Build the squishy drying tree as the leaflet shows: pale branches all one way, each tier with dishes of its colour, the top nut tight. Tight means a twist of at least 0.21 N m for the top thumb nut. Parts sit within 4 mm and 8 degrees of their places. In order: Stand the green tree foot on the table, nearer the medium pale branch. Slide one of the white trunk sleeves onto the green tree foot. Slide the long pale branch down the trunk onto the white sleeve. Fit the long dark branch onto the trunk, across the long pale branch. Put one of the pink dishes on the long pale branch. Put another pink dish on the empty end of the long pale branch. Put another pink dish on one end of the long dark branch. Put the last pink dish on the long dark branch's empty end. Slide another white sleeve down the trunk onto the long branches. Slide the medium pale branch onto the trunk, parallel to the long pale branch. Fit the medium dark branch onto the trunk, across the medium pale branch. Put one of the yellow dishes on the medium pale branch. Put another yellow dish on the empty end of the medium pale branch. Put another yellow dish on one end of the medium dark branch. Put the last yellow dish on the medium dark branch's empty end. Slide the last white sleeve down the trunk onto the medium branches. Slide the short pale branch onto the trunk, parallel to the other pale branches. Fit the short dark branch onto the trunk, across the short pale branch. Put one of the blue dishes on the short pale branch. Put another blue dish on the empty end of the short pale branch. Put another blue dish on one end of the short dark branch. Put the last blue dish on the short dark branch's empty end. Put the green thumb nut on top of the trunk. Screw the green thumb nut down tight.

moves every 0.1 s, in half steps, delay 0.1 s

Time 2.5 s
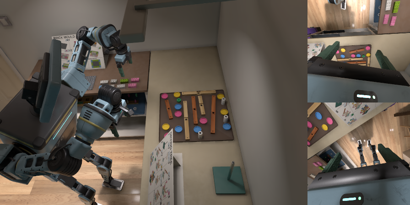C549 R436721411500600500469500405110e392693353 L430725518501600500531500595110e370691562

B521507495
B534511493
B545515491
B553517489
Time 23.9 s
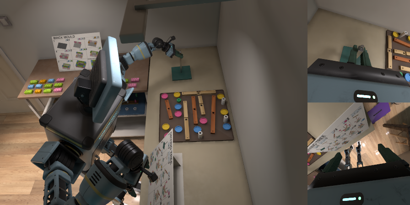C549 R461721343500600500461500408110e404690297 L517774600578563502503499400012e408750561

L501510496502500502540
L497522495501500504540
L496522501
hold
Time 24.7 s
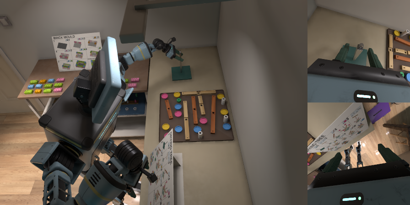C549 R461721342500600500461500408110e404690297 L517776600577564502503500400056e408750561

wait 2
L500500502
L502504502
L504506503
L502504500
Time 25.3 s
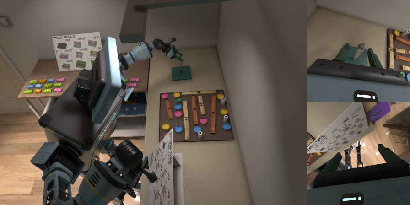C549 R461721342500600500461500408110e404690297 L517777600577564502503500400056e409750561

L500502500
hold
hold
L490490500
L476478499
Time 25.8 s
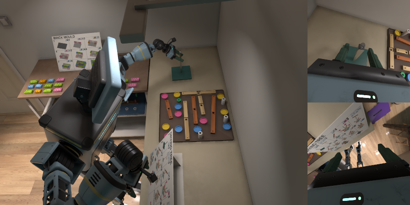C549 R461721342500600500461500408110e404690297 L517778600577564502503500400056e409750561

L453460499e462500494
L442444496e453496492
L453428489e462482498
L480420478e483474505
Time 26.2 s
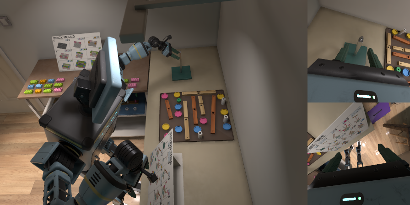C549 R461721342500600500461500408110e404690297 L508769600577564502503500400056e401750560

L522432462500500502500e510474510
L558452446499502504500e538472516
L579476434499502504500e552472517
L585496432502500502484e556478513
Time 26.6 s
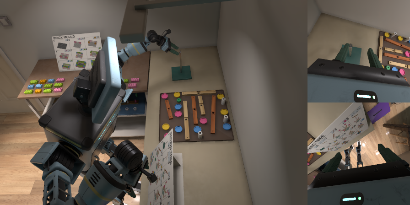C549 R461721342500600500461500408110e404690297 L511755592576565502502500400056e403744562

L585514432502500502500
L581526431499502504500
L579532430e564482505
L577538430500500502500e567484501
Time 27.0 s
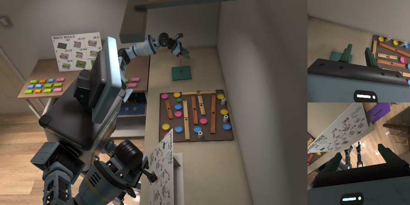C549 R461721342500600500461500408110e404690297 L530757577574567501501500400040e415738564

L575542430502500502500e566480499
L571546431502502502500e570476496
L567548430500502502500e571474492
L565550430500502502500e576474487
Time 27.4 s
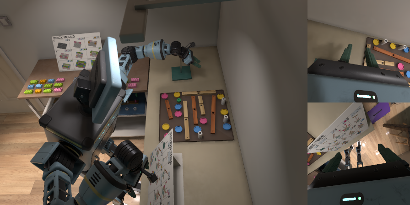C549 R461721342500600500461500408110e404690297 L547766561572569501501500400040e430734564

L565552430
L564552427502500502500
L560552424
L558552424
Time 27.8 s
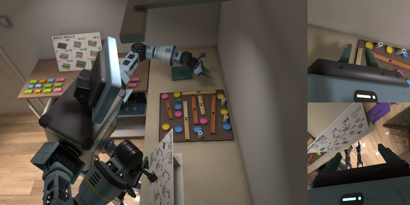C549 R461721342500600500461500408110e404690297 L561778545571570500500500400040e448727560

L556552424500502500500
L555550421
L546544426500502500500
L538534432500502500500
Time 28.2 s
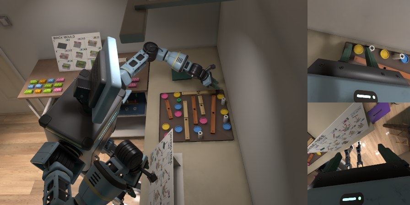C549 R461721342500600500461500408110e404690297 L574789528571571499499500400040e467723550

L528522444
L519514457
L510508471
L505504485
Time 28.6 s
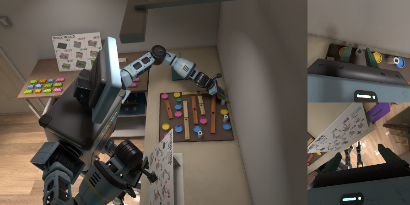C549 R461721342500600500461500408110e404690297 L581795515571571499498500400040e477723541

hold
L500500500500502498500
L500500500
L500500500500500500500
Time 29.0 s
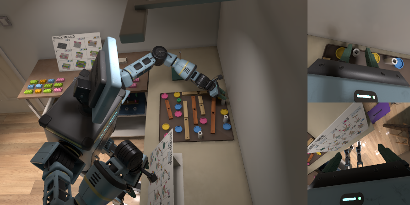C549 R461721342500600500461500408110e404690297 L581795513571571498498500400040e478723540

hold
hold
L504514501
L508528500
L506544499
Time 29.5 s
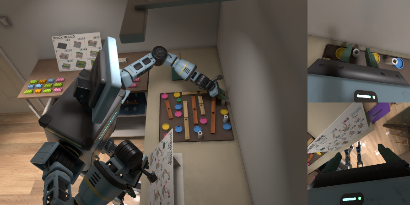C549 R461721342500600500461500408110e404690297 L582796513571571498498500400040e478724540

L504550501
L500546500
L500534500
L500520500
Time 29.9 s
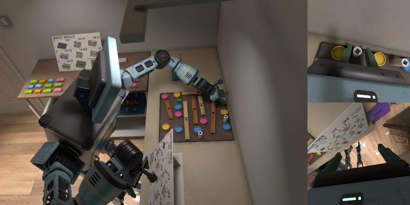C549 R461721342500600500461500408110e404690297 L583806513571571498498500400040e481728536

hold
hold
L500500502
L500500502500500500476
hold
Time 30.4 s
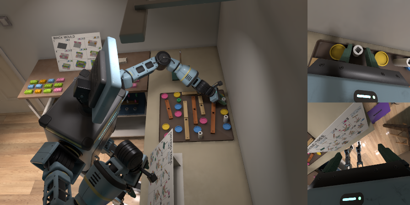C549 R461721342500600500461500408110e404690297 L583809513571571498498500400040e482729535

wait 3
L500500500500500500491
hold
hold
L500486500
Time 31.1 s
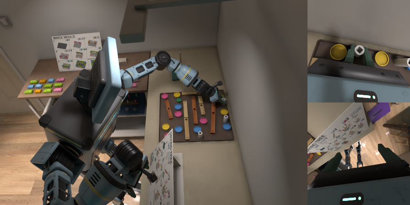C549 R461721342500600500461500408110e404690297 L583809514571571498498500400024e482729535

L498468502
L488448510500496500500
L475436523500492500500e468472538
L457432542500486500500e448474553
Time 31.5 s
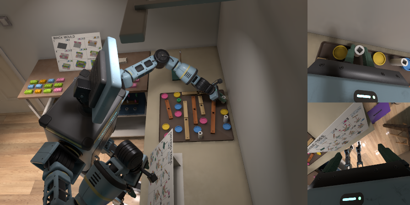C549 R461721342500600500461500408110e404690297 L582803514571570499499500400024e479727538

L441432558500480500500e428484563
L435436567500480500500
L435440570500480500500
L432444572500480502500
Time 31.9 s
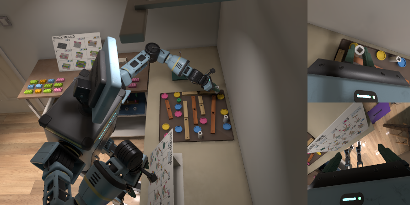C549 R461721342500600500461500408110e404690297 L570788526571570508511500401024e465723551

L434442572500482502500
L436444573500484500500
L436444575500484500500e421526527
L437444577500484500500
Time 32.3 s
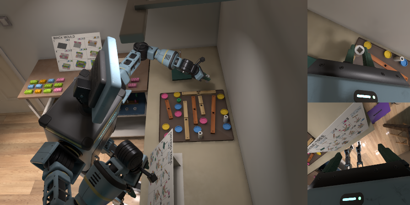C549 R461721342500600500461500408110e404690297 L556775542569571517524500403024e447726560

L437446579500484500500
L439448579500486500500
L439448581500486500500e437520508
L440450584500484500500e448518504
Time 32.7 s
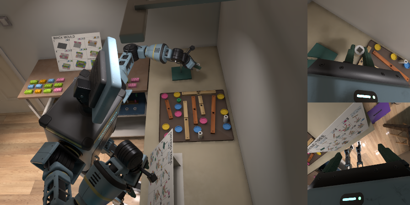C549 R461721342500600500461500408110e404690297 L542763559566571525535500406024e431731564

L442454584500484500500e451514502
L449462581500484500500e461514500
L454470574500484500500
L465478564502486500500
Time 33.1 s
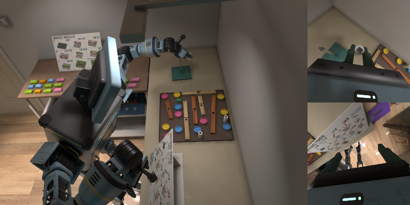C549 R461721342500600500461500408110e404690297 L529754577563571532546499411024e420735565

L473488554502486500500
L482496537500490500500
L489502522500494500500
L496502509500496500500
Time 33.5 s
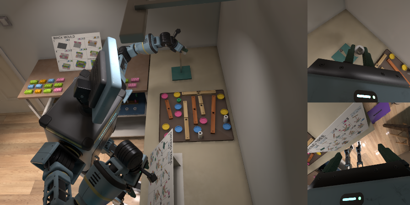C549 R461721342500600500461500408110e404690297 L522751588560571538554500416024e416735565

hold
hold
hold
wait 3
L493500513500498500500
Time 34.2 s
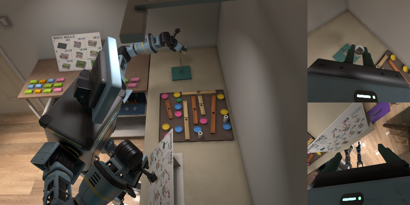C549 R461721342500600500461500408110e404690297 L522751590559571539555500417024e416735565

L486500528500494500500
L477500542500492500500e492508498
L472500549502490500500e490510498
L477508542502492500500
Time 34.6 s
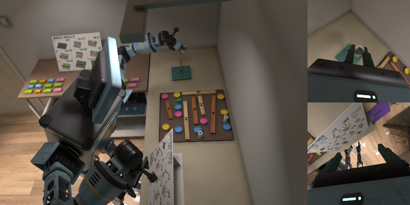C549 R461721342500600500461500408110e404690297 L519751595558571541558500419024e414735565

L485516525500494500500
L494518511
L497516504
L500518500
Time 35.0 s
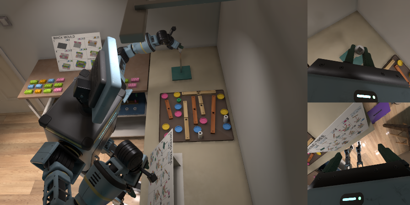C549 R461721342500600500461500408110e404690297 L515753601556571544562500422024e412736564

L500518500
L500516500
L498516500
L500510500
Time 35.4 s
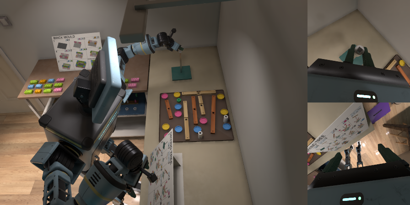C549 R461721342500600500461500408110e404690297 L515757602555571544562500422024e411737564

hold
hold
L502518500
L500536500e495514497
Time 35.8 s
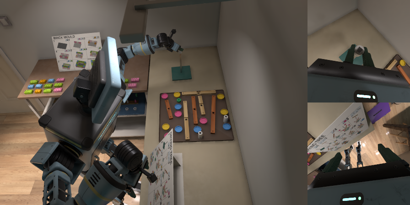C549 R461721342500600500461500408110e404690297 L515758601556571544562500422024e411737564

L500566500e495516497
L500594500e495516497
L500610500e495520495
L500608500e501524494
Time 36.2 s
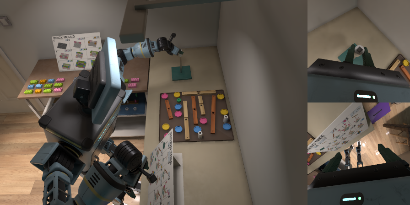C549 R461721342500600500461500408110e404691297 L515768601557569544562499421024e409740564

L498596498e503516496
L498596498e507522495
L498588498
L498582498
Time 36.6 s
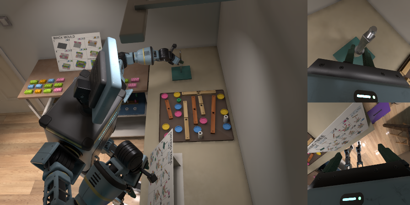C549 R461721342500600500461500408110e404690297 L515789602556570544562500422024e409745562

L498564498
L498544498
L498530498
L498522498
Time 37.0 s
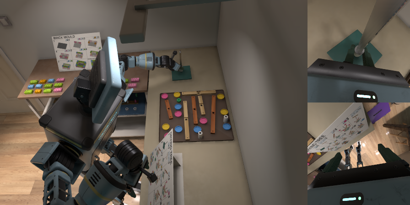C549 R461721342500600500461500408110e404690297 L515803602556570544562500422024e411748562

L498512498
L498506498
Le498506498
hold
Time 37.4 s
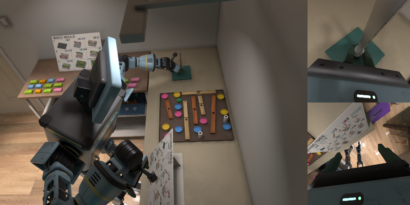C549 R461721342500600500461500408110e404690297 L515806602556570544562500422024e412749561

hold
L500500500500500500500
hold
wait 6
L500500500500500500519
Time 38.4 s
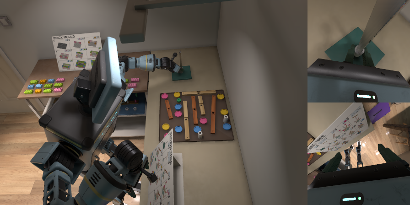C549 R461721342500600500461500408110e404690297 L515806602556570544562500422024e412750561

hold
L498500498500500502500
hold
hold
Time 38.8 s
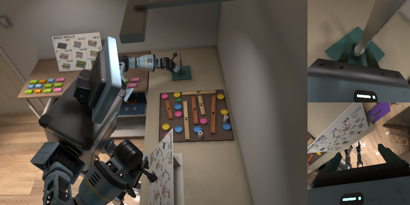C549 R461721342500600500461500408110e404690297 L515806601555571544562500422043e411750561

hold
L493490494
L483478484
L469460469
L462448454500500502500
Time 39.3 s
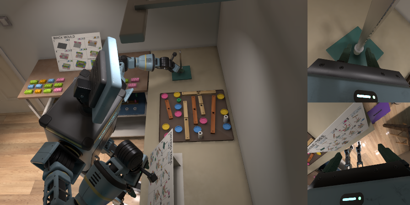C549 R461721342500600500461500408110e404690297 L514804600555571544562500422043e409749561

L470454429497498505500e464492497
L484468407496494507500e488502498
L499482394496490507500e516504501
L510492390496488509494e542502506
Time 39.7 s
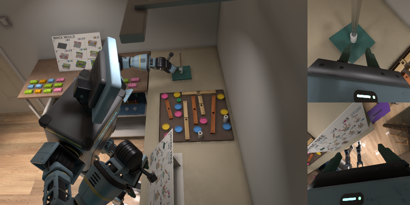C549 R461721342500600500461500408110e404690297 L507795585552573544564501423043e402748560

L514498389496486509500
L516502391496484507500e582468517
L516504393499480506500e609438518
L516508393498478508500e631422510
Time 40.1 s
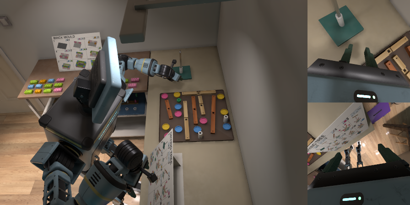C549 R461721342500600500461500408110e404690297 L510794561543577547571503430037e414745563

L516508393499478506500e644420493
L513508395499476506500e651430471
L514508393499474506500e649446451
L514510393499474504500e642460433
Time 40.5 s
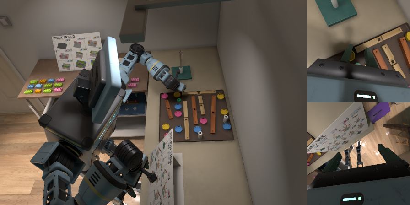C549 R461721342500600500461500408110e404690297 L513795538531579553582506443037e444729561

L514508393499472504500e633470419
L512508392499470504500
L510508390499470504500
L508508391500470502500
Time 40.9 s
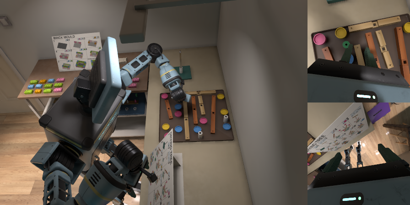C549 R461721342500600500461500408110e404690297 L516798514517580557592508461037e473722544

L506506391498468502500
L505506395497468504500e563502402
L501504406497472504500e548502414
L498502420498476502500e532506433
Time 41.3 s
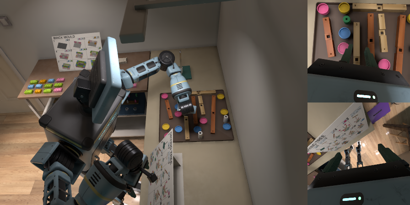C549 R461721342500600500461500408110e404690297 L517799490501581559598511483037e491722523

L496502440496482501500e520506453
L495502456494488501500
L495502474496494501500
L498500487
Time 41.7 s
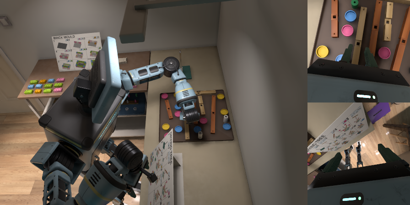C549 R461721342500600500461500408110e404690297 L516800476492583556599512497037e496723511

L501500496498498500500
L500500500
L500500502500500500500
hold
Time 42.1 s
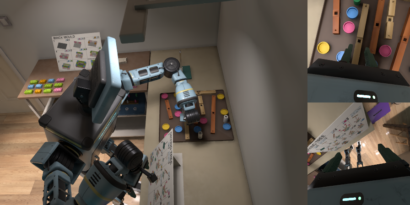C549 R461721342500600500461500408110e404690297 L516800474490583554599512499037e496724510

hold
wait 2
L496514497
L495528497
L496540499
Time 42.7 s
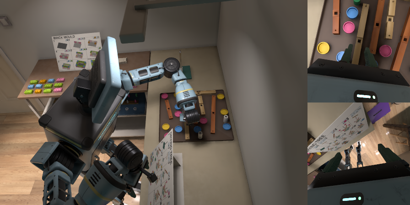C549 R461721342500600500461500408110e404690297 L515801474491583555599512499037e496724510

L498542500
L498532500
L500518498
hold
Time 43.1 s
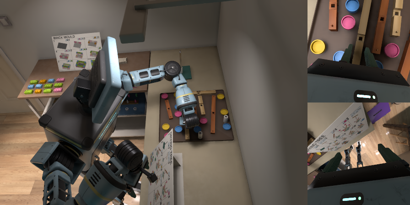C549 R461721342500600500461500408110e404690297 L515809474490583555599512499037e497728508

L500502500
hold
hold
L500502500
L500504500
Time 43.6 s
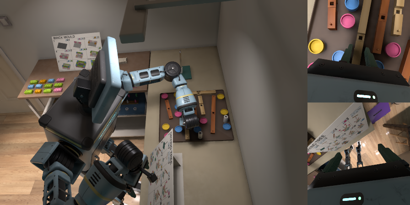C549 R461721342500600500461500408110e404690297 L515810473490583555599512499037e497729508

L500508500
L500510500
L500512500
L500512500
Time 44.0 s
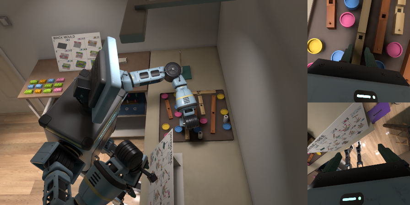C549 R461721342500600500461500408110e404690297 L515812473491583555599512499037e497730507

L500512500
L500512500
L500510500
L500510500
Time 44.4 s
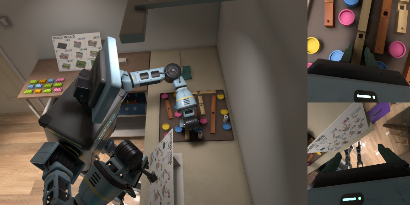C549 R461721342500600500461500408110e404690297 L515814473490583555599512499037e497731507

L500508500
L500500500
hold
hold
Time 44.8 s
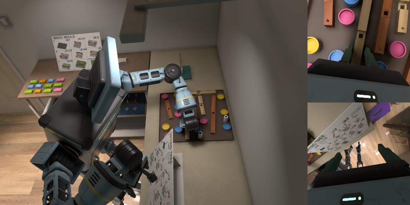C549 R461721342500600500461500408110e404690297 L515814473491583555599512499037e497731507

hold
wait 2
L500500500500500500481
hold
hold
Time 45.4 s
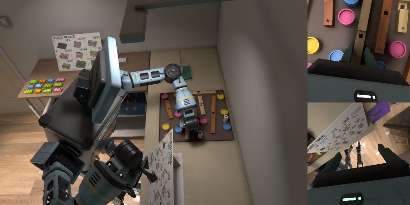C549 R461721342500600500461500408110e404690297 L515814473491583555599512499034e497731507

hold
hold
L498500500500500500491
hold
L500500500
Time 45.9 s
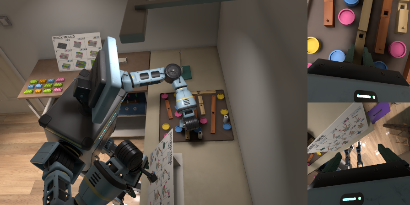C549 R461721342500600500461500408110e404690297 L515814473491583555599512499025e497731507

hold
L500494500
L500482500
L505468503500498500500
L514460509
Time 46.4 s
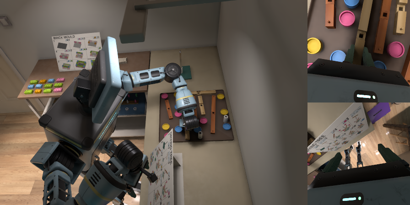C549 R461721342500600500461500408110e404690297 L515812473491583555599512499025e497731507

L528458524500498500500
L550458547500498498500
L562460566500496498500
L564462578500496498500
